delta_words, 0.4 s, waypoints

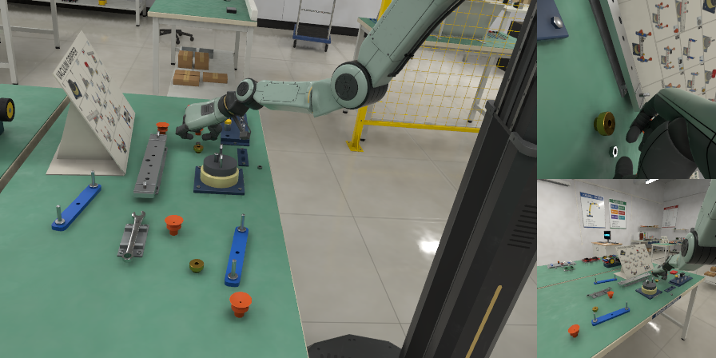R -148 613 1323, -15 80 58, -98 -5 -18, 12, tips 22 34 128, 24 78 130, 8 52 89, -13 48 79. Base. Camera 1432, 6 48 87, 99 -11 0

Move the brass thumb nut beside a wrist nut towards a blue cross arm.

R right 1 up 22 open 1t500500500i500500500m500500500r500500500
